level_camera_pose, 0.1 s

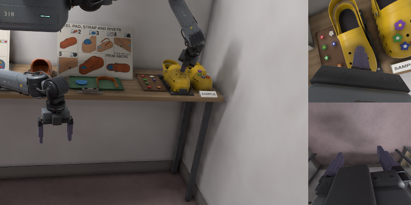R -288 672 1087, 0 100 0, -92 0 -38, 94. L 235 537 1744, -12 81 58, 94 28 -19, 0. Base. Camera 657, 5 40 91, 99 -14 0
R428668522500600500408500462094 L559634686488581558594528481000 B500500500

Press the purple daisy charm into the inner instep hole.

L557638686493582556595524478000
